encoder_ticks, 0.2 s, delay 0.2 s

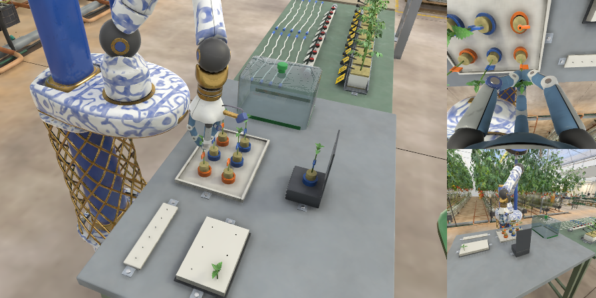R joints -37 31 -62 128 34 46 69, 375 -99 116, -8 -3 -100, -44 -89 7, 0, tips 0 -5 147, 6 3 147, -9 5 147. Torso joints 590. Base. Camera 726 -745 719, -32 69 -65, 90 43 3
1622,2398,1345,3506,2429,2566,2837,0,0,-5,147,6,3,147,-9,5,147,590,0,0,2048

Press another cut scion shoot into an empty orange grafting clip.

1628,2402,1352,3506,2435,2561,2833,0,0,-2,145,2,3,145,-3,1,144,590,0,0,2048
